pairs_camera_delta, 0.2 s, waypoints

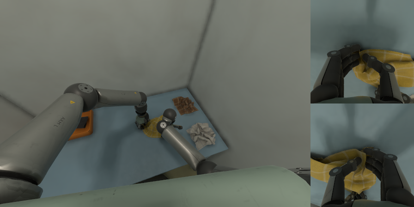R 76 212 819, -3 63 78, -13 77 -63, 7, tips 0 -10 142, 23 13 145, 0 15 145, -23 14 145. L -89 162 859, -1 62 78, 85 -40 33, 5, tips 0 9 141, 23 -13 145, 0 -14 145, -23 -14 145. Base. Head -7 52. Camera 1591, 0 -62 -79

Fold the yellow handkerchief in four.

R: position x=+0 y=+1 z=+2 rotation rx=+0.3 ry=+0.1 rz=-0.1 grip=-7 thumb thumb_x=+0 thumb_y=+5 thumb_z=-1 index index_x=+0 index_y=-3 index_z=+0 middle middle_x=+0 middle_y=-4 middle_z=-1 ring ring_x=+0 ring_y=-4 ring_z=-1 | L: position x=+0 y=+1 z=+2 rotation rx=-0.1 ry=-0.6 rz=-0.4 grip=-5 thumb thumb_x=+0 thumb_y=-3 thumb_z=-1 index index_x=+0 index_y=+4 index_z=+0 middle middle_x=+0 middle_y=+3 middle_z=-1 ring ring_x=+0 ring_y=+3 ring_z=-1 | base forward=+0 left=+0 turn_left=+0.0 | head pan=+0.2 tilt=+0.0
